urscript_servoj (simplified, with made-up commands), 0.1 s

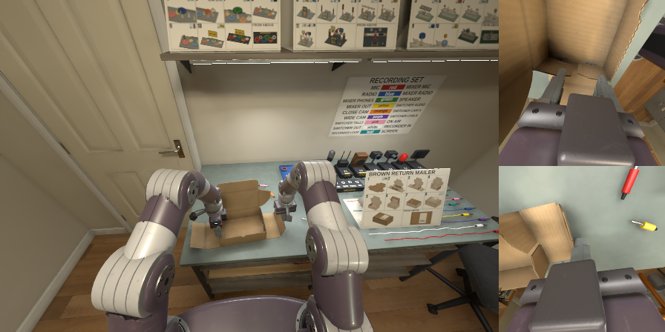R joints 2 42 19 89 -6 30 -2, 489 -218 55, 0 -5 -100, 8 -100 5, 0. L joints -13 30 30 89 0 31 -72, 451 102 77, -1 0 -100, -100 -9 1, 61. Torso joints 766. Base. Head -5 40. Camera 27 -8 792, 77 -6 -64, -8 -100 0
right: servoj([0.0427, 0.7300, 0.3310, 1.5503, -0.0973, 0.5273, -0.0403])
right: rq_move(255)
left: servoj([-0.2184, 0.5259, 0.5235, 1.5558, 0.0017, 0.5494, -1.2635])
left: rq_move(90)
set_torso([0.766])
set_base([0.000, 0.000, 0.0000])
set_head([-0.0849, 0.6917])

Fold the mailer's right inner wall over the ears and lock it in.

right: servoj([0.0080, 0.7275, 0.3366, 1.5553, -0.0915, 0.5226, -0.0092])
left: servoj([-0.2185, 0.5322, 0.5285, 1.5545, 0.0023, 0.5364, -1.2602])
set_base([0.000, 0.000, -0.0002])
